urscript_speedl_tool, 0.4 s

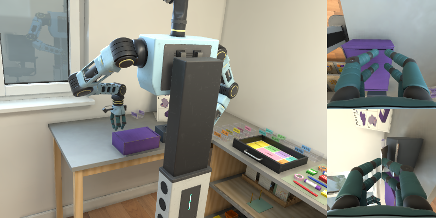R 131 644 1574, -50 15 85, 8 99 -13, 0, tips 19 -5 130, 19 6 130, -19 4 131, -19 -7 130. L -203 637 1489, 3 100 3, -57 -1 82, 11, tips 18 14 131, 19 -14 131, -19 -14 131, -19 14 131. Base. Camera 1542, 3 32 95, 100 -9 0

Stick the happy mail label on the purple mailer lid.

speedl(in_tool([0.000, -0.021, -0.009, 0.00, 0.00, 0.00]), a=5) # right
rq_move(255) # right
set_thumb([0.000, 0.000, 0.000]) # right
set_index([0.000, 0.000, 0.000]) # right
set_middle([0.000, 0.000, 0.000]) # right
set_ring([0.000, 0.000, 0.000]) # right
speedl(in_tool([0.000, 0.000, 0.000, 0.00, 0.00, 0.00]), a=5) # left
rq_move(229) # left
set_thumb([0.000, 0.000, 0.000]) # left
set_index([0.000, 0.000, 0.000]) # left
set_middle([0.000, 0.000, 0.000]) # left
set_ring([0.000, 0.000, 0.000]) # left
set_base([0.000, 0.000, 0.000])
